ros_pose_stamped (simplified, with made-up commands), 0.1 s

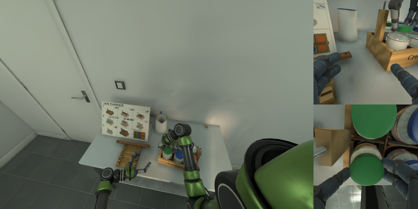R 452 -232 131, -2 0 -100, -42 -91 1, 49, tips 0 -32 144, 12 33 146, -12 34 146. L 470 -63 81, 49 -85 -21, -87 -50 0, 85, tips 0 52 145, 12 -51 147, -12 -50 146. Base. Head -20 41. Camera 113 -30 878, 71 -26 -66, -34 -94 0
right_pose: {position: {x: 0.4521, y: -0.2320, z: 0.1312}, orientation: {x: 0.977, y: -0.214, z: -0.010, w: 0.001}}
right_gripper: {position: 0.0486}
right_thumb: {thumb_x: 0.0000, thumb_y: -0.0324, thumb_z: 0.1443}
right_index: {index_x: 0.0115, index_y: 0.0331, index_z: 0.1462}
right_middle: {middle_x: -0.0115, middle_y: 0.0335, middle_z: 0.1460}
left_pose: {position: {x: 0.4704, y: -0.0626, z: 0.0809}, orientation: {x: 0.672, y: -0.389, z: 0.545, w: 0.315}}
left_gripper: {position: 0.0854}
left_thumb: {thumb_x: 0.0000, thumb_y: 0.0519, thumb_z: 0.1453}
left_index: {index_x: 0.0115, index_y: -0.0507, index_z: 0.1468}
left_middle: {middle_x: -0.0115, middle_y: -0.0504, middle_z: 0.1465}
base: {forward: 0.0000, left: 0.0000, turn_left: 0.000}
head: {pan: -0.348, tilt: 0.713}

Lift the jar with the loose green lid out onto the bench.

right_pose: {position: {x: 0.4523, y: -0.2319, z: 0.1307}, orientation: {x: 0.931, y: -0.364, z: -0.005, w: -0.004}}
right_gripper: {position: 0.0336}
right_thumb: {thumb_x: 0.0000, thumb_y: 0.0004, thumb_z: 0.1319}
right_index: {index_x: 0.0115, index_y: 0.0054, index_z: 0.1384}
right_middle: {middle_x: -0.0115, middle_y: 0.0046, middle_z: 0.1380}
left_pose: {position: {x: 0.4701, y: -0.0624, z: 0.0811}, orientation: {x: 0.672, y: -0.389, z: 0.545, w: 0.315}}
left_gripper: {position: 0.0857}
left_thumb: {thumb_x: 0.0000, thumb_y: 0.0522, thumb_z: 0.1453}
left_index: {index_x: 0.0115, index_y: -0.0514, index_z: 0.1468}
left_middle: {middle_x: -0.0115, middle_y: -0.0506, middle_z: 0.1464}
